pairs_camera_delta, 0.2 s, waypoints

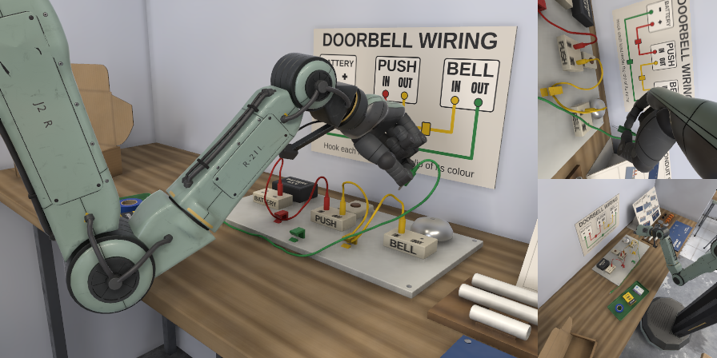R 234 -4 777, 68 73 7, 35 -41 84, 0, tips 23 43 129, 26 66 132, 8 54 75, -14 52 67. Camera 377, 0 -96 -29

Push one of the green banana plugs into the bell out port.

position x=+13 y=+10 z=+7 rotation rx=-6.3 ry=-2.2 rz=-12.4 thumb thumb_x=+1 thumb_y=+11 thumb_z=-5 index index_x=+0 index_y=-10 index_z=-6 middle middle_x=+0 middle_y=-1 middle_z=+0 ring ring_x=+0 ring_y=+0 ring_z=+0
